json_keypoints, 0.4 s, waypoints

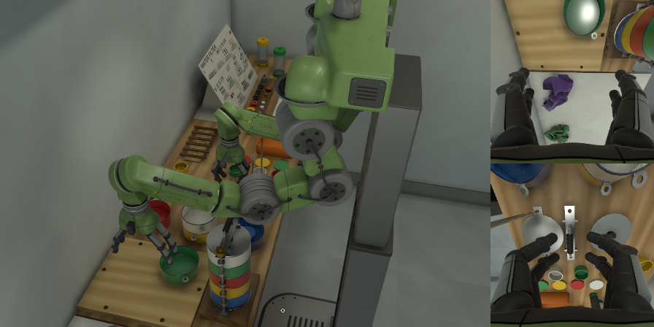R 351 -137 115, 0 1 -100, 100 2 0, 43, tips 18 -30 146, 18 30 147, -18 29 146, -18 -30 146. L 446 329 251, 1 0 -100, -100 1 -1, 126, tips 19 74 147, 18 -74 147, -18 -74 147, -18 74 147. Base. Camera -20 1083 1224, 20 -75 -63, -97 -25 -1
{"right": {"points": [351.6, -137.6, 235.4, 319.5, -137.4, 115.5, 383.0, -136.5, 115.3], "thumb": [18.4, -29.5, 146.3], "index": [18.4, 30.0, 147.0], "middle": [-18.4, 29.5, 146.3], "ring": [-18.4, -30.1, 146.1]}, "left": {"points": [445.1, 329.4, 371.0, 373.1, 329.9, 250.4, 519.2, 329.0, 251.7], "thumb": [18.8, 73.7, 146.7], "index": [18.4, -74.0, 146.9], "middle": [-18.4, -73.8, 147.0], "ring": [-18.4, 73.7, 146.7]}, "base": [0.0, 0.0, 0.000]}

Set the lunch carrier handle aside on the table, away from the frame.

{"right": {"points": [345.4, -158.5, 221.1, 313.0, -159.1, 101.2, 376.5, -158.6, 100.9], "index": [18.4, 29.9, 147.1], "middle": [-18.4, 29.6, 146.3], "ring": [-18.4, -30.4, 146.1]}, "left": {"points": [446.3, 329.8, 370.9, 374.3, 330.4, 250.2, 520.4, 329.4, 251.5], "thumb": [18.7, 73.7, 146.8], "index": [18.4, -73.4, 147.1], "ring": [-18.4, 73.7, 146.8]}}
